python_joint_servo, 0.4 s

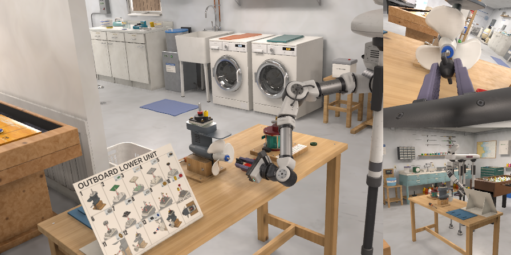R joints -61 91 -136 79 -142 113 109, 458 577 111, 98 19 0, 16 -84 51, 23. Torso joints 661. Base. Camera -822 1623 858, 79 -51 -33, -56 -83 -7
arm.servo_j([-1.057, 1.587, -2.381, 1.385, -2.487, 1.969, 1.911])
arm.gripper.move(0.023)
torso.move(0.661)
base.move(0.000, 0.000, 0.000)

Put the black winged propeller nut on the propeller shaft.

arm.servo_j([-1.009, 1.597, -2.407, 1.349, -2.516, 1.890, 1.890])
arm.gripper.move(0.015)
